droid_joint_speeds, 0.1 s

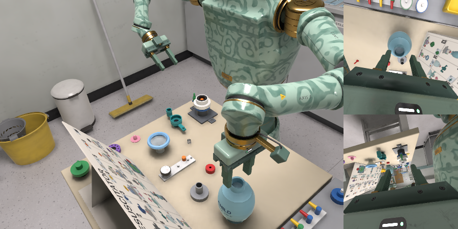R joints 78 81 -91 136 134 -42 -54, 335 -153 145, 0 84 -54, -100 0 1, 54. L joints 92 59 -73 79 126 -121 -33, 551 429 172, 0 -2 -100, 100 -6 1, 52. Torso joints 263. Base. Camera 881 707 712, -41 -66 -63, -80 59 -10

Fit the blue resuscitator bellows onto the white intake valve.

[0.00, 0.00, 0.00, -0.01, 0.00, 0.00, 0.00, 0.51, 0.00, -0.01, 0.00, -0.01, 0.00, 0.00, 0.00, 0.53, 0.000, 0.000, 0.000, 0.00]
